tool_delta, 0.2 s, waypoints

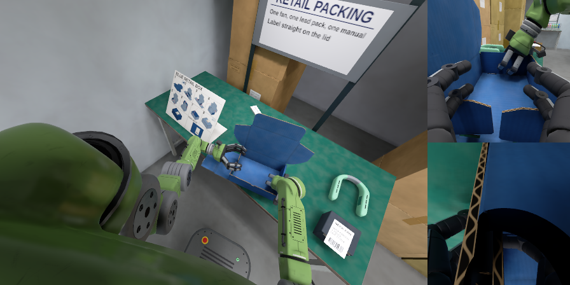R 329 772 302, 22 88 43, -89 0 45, 6, tips 19 -13 126, 18 9 126, -18 8 125, -18 -14 126. L 139 688 393, 93 0 -36, -36 1 -93, 74, tips 18 45 147, 18 -45 147, -18 -45 147, -18 46 147. Base. Camera 794, 0 81 59, 100 0 0

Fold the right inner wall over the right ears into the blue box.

R514500517500502500508t500498501i500507504m500494499r500506497 L483508503499502499501t500500500i500499500m500493500r500506499 B500500500
